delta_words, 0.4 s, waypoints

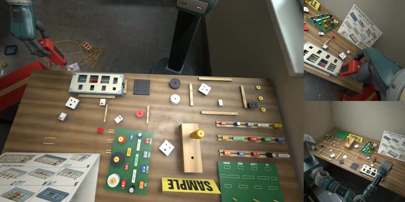R -388 430 358, -1 100 -4, -8 -4 -100, 35, tips 4 19 124, 23 66 125, 7 71 125, -10 43 56, -22 42 51. Base. Camera 667, 0 95 33, 100 -1 0

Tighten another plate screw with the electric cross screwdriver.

R left 1 up 1 near 2 tipaway 1 ccw 17 close 13t519519497i499496499m498490497r500500500l500500499 B500500500
